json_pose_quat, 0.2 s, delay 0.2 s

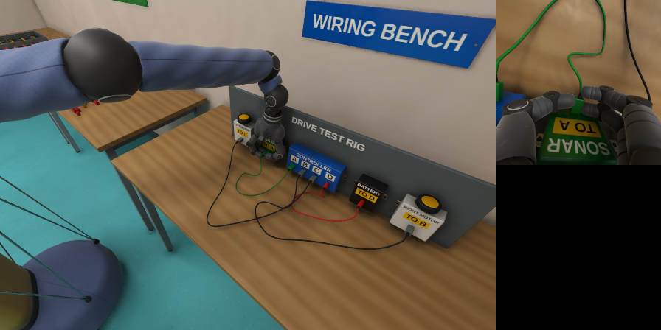R 983 -478 54, -3 12 -99, -37 92 12, 7, tips 0 -16 158, 15 14 160, -15 15 161. Base. Camera 502 -991 648, 45 58 -67, 78 -62 -1
{"arm": {"position": [0.983, -0.478, 0.054], "rotation": [0.005, 0.189, -0.980, -0.062], "gripper": 0.007, "thumb": [0.000, -0.016, 0.158], "index": [0.015, 0.014, 0.160], "middle": [-0.015, 0.015, 0.161]}, "base": [0.000, 0.000, 0.000]}

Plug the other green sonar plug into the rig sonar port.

{"arm": {"position": [0.980, -0.478, 0.055], "rotation": [0.007, 0.190, -0.980, -0.062], "gripper": 0.000, "thumb": [0.000, 0.002, 0.145], "index": [0.015, -0.003, 0.150], "middle": [-0.015, -0.004, 0.150]}, "base": [0.001, 0.000, 0.002]}
